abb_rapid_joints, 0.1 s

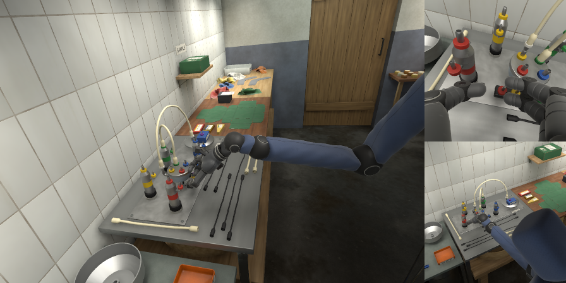R joints 15 15 6 95 2 -63 97, 925 -521 122, 70 -29 -65, -28 -95 12, 29, tips 0 -27 158, 15 25 160, -15 25 160. Torso joints 937. Base. Camera 882 290 701, -7 -88 -47, -98 14 -12
MoveAbsJ [14.6,15.3,6.1,94.8,2.0,-63.4,97.0], vmax, fine, tool0;
g_MoveTo 29.4;
Set_thumb [0.0,-26.7,158.5];
Set_index [15.2,24.8,160.0];
Set_middle [-15.2,25.4,160.1];
Set_torso [936.9];
Set_base [0.0,0.0,0.0];

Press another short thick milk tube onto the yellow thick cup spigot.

MoveAbsJ [17.7,15.0,1.0,92.7,6.4,-73.8,97.9], vmax, fine, tool0;
g_MoveTo 29.1;
Set_thumb [0.0,-27.4,158.4];
Set_index [15.2,24.6,160.0];
Set_middle [-15.2,25.2,159.9];
